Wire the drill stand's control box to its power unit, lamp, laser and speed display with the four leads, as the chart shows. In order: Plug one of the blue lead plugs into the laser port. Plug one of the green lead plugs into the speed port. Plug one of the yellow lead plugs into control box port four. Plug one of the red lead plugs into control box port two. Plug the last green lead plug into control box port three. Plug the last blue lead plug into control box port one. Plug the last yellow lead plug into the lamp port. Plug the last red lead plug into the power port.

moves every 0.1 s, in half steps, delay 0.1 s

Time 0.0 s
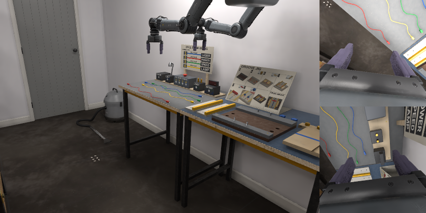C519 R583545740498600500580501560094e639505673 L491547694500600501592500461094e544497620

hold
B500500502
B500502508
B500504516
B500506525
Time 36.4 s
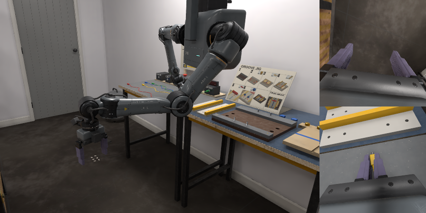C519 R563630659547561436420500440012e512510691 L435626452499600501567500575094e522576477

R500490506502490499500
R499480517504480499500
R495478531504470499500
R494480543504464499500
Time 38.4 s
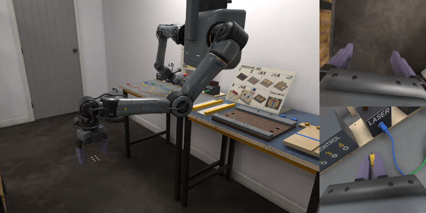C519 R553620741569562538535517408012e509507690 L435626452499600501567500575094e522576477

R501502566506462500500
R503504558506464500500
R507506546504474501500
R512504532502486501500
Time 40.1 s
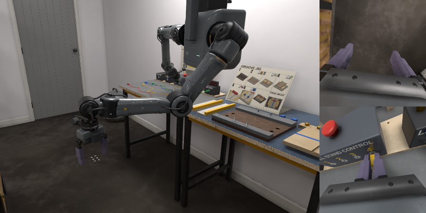C519 R558620759555561558559521422012e510509690 L435626451499600500567500575094e522576477

hold
hold
R505498503
R498500499
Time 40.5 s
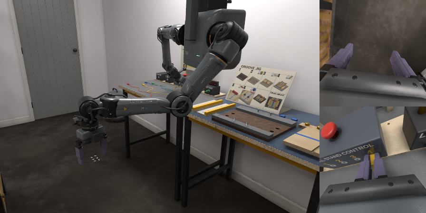C519 R559620760554561558559521422012e510509690 L435626451499600500567500575094e522576477

R497500497
hold
hold
R498500499500500500516
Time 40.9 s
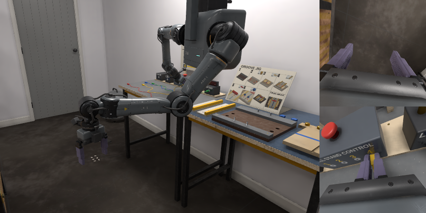C519 R559620760555560558559521422012e510510691 L435626452499600501567500575094e522576477

hold
R497500497
hold
hold
R500500500
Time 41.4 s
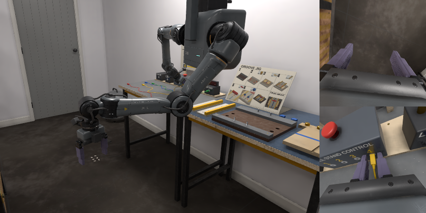C519 R558620759555560558559521422028e510510690 L435626451499600501567500575094e522576477

R496496495
R487486483499502498500
R476482470499510498500
R472482462498522501500
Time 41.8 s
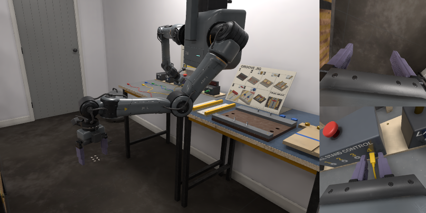C519 R556618757556560557558521421028e509506690 L435626452500600501567500575094e522576477

R470486455496532501500
R467486447494536500500
R463490440494536500500
R462492434496536501500
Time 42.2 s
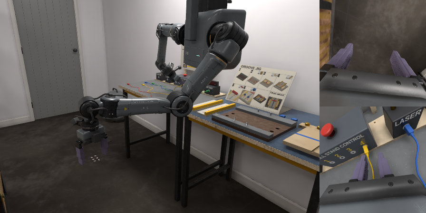C519 R549615746568562540538518409028e509504690 L435626452499600501567500575094e522576477

R460494430494536502500
R459496427494536500500
R456500423494536500500
R455502420494536500500
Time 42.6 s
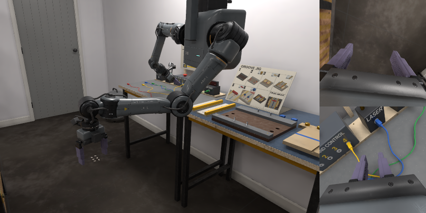C519 R540614730575564518512515402028e508505690 L435626452499600501567500575094e522576477

R456502417494536500500
R458504416496536499500
R457504419496536499500
R456506417494536500500
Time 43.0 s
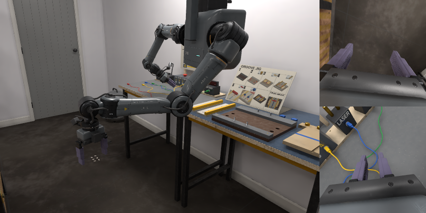C519 R530615712577564495485511402028e508509690 L435626452499600501567500575094e522576477

R459506418494534502500
R462508422494534502500
R463508424494536500500
R464508427494536500500
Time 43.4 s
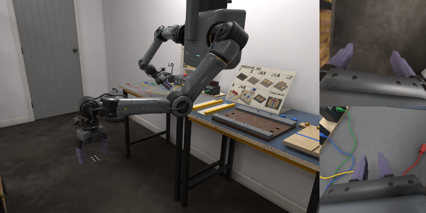C519 R521616694572564473459507409028e507512689 L435626452499600501567500575094e522576477

R467508431494536502500
R470508436494536502500
R474508441494536500500
R478510446494536502500
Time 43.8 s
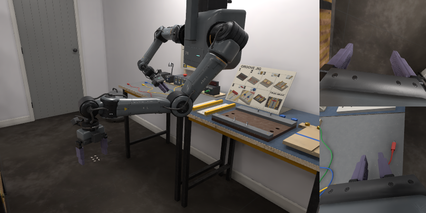C519 R514618679561563452436503423028e507511689 L435626452499600501567500575094e522576477

R482508455494534502500
R488506466494532502500
R491504478496526501500
R497502490
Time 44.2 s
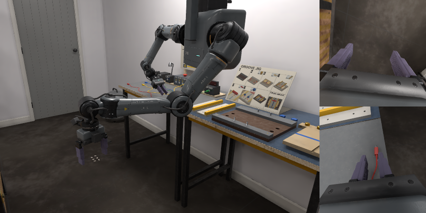C519 R511619669547560436419500441028e509507690 L435626452499600501567500575094e522576477

hold
hold
hold
hold
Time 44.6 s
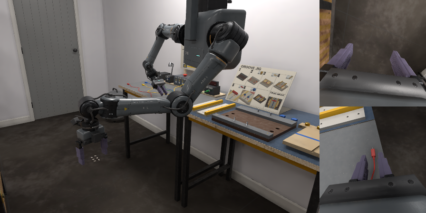C519 R510620669545560434417500444028e509506690 L435626452499600501567500575094e522576477

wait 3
R511510486500502500500
R521522471500504500500
R525534465
R524540468
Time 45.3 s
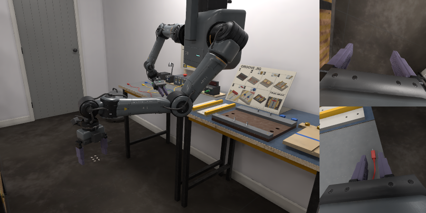C519 R513623665544560433417500445028e510507690 L435626452499600501567500575094e522576477

R515534475
R510526484
R505514494
hold
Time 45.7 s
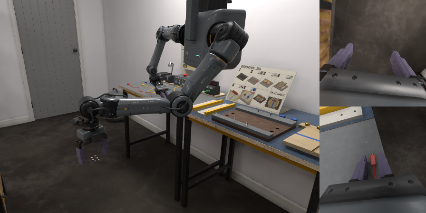C519 R517630660544560433416500445028e509511690 L435626452499600501567500575094e522576477

hold
hold
R500500500500500500472
hold
hold
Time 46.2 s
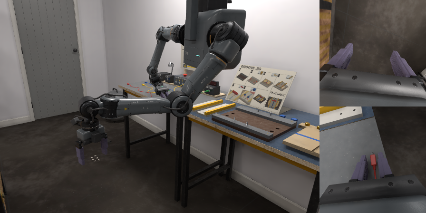C519 R517630660544560433416500445028e509511690 L435626452499600501567500575094e522576477

hold
hold
hold
R502498499
R512486492500496500500
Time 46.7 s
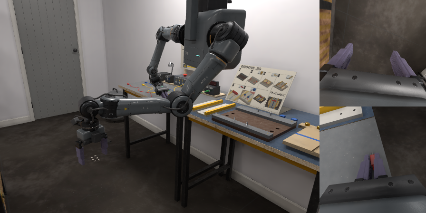C519 R517630660544560433416500445012e509511690 L435626452499600501567500575094e522576477

R528472481502492499500
R548464465504486499500
R567462451504482499500e515456502
R579468443502480499500
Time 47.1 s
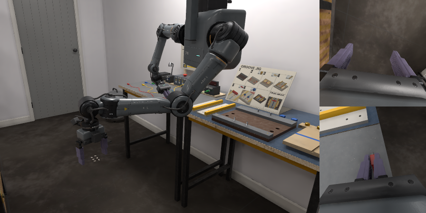C519 R525624654549562438421501438012e511502690 L435626452499600501567500575094e522576477

R584476439502480499500
R591480441503478497500
R589484448504476499500
R572490474506470498500
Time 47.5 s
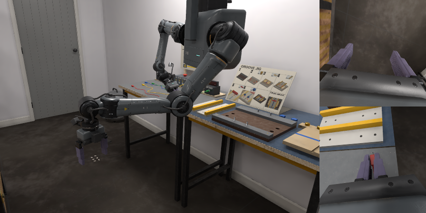C519 R544619642559562449432503426012e512499690 L435626452499600501567500575094e522576477

R549494502506466498500
R524498537506464498500
R505500567506462498500
R494500592508464498500
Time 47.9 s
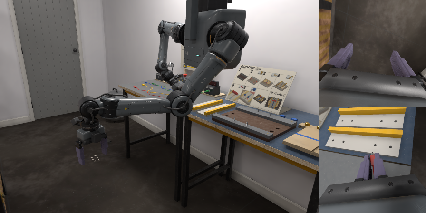C519 R553618645570564468453507412012e511502690 L435626451499600500567500575094e522576477

R490500605508466498500
R488500612506468498500
R486502615506470500500
R484502615506472500500
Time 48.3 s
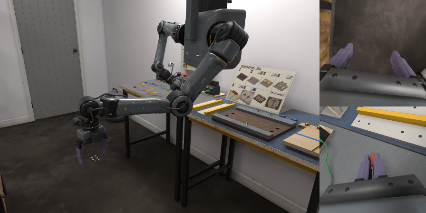C519 R551618668576564490477512403012e510501690 L435626452499600501567500575094e522576477

R484502615504474499500
R484502613504476499500
R486502613506476500500
R486502613506476500500
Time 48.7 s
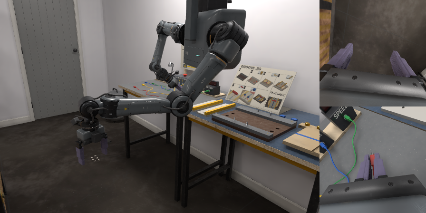C519 R547618693577564506496515401012e510502690 L435626452499600501567500575094e522576477

R486502613504478501500
R486502613504478499500
R484502615504476501500
R484504613506476500500
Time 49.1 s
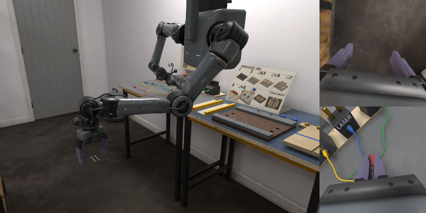C519 R544618718575563521513518402012e509504690 L435626452499600501567500575094e522576477

R486504613506476500500
R486504615504474501500
R488502614504472501500
R488504614506470500500
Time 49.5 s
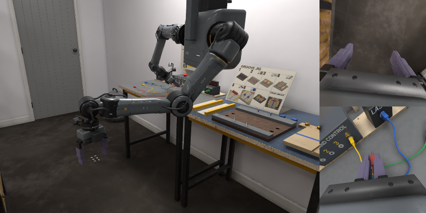C519 R541619743570562537531521407012e509510690 L435626452499600501567500575094e522576477

R492506613506468500500
R495504602506466500500
R499504588506468500500
R503506566504478501500
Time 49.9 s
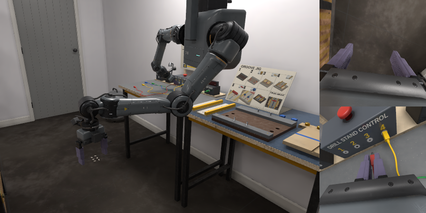C519 R540619767559559555552524418012e510516690 L435626452499600501567500575094e522576477

R507506544502488501500
R506502521
R502502506
hold
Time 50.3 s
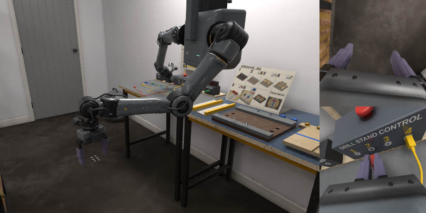C519 R541620775555558560558526423012e511519690 L435626452499600501567500575094e522576477

hold
R500500500
hold
R503500503
R509502508500498500500
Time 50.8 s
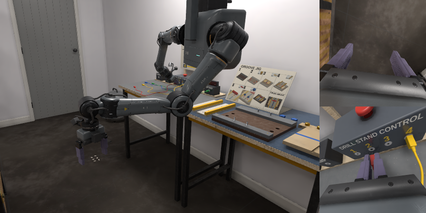C519 R541620775555558560558526423012e511519690 L435626452499600501567500575094e522576477

R512502511
R514500511
R514498511
R516498510
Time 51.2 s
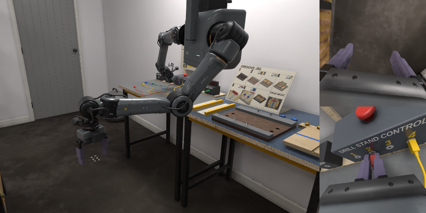C519 R543620777554558561559526423012e512520690 L435626451499600501567500575094e522576477

R518496511
R521496515502500499500
R521496515
hold
